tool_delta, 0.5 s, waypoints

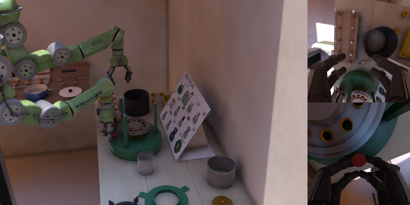R -236 955 1430, 0 100 0, -24 0 -97, 28, tips 18 -21 146, 18 23 146, -18 6 143, -18 -6 143. L -201 813 1735, 0 100 0, 96 0 29, 59, tips 18 37 147, 18 -38 146, -18 -38 146, -18 38 146. Base. Camera 1034, -1 48 88, 100 2 0

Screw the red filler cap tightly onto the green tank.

R500507499500500454511t500492500i500507500m500510501r500490501 L500500500500500500501t500500500i500499500m500499500r500501500 B500500500
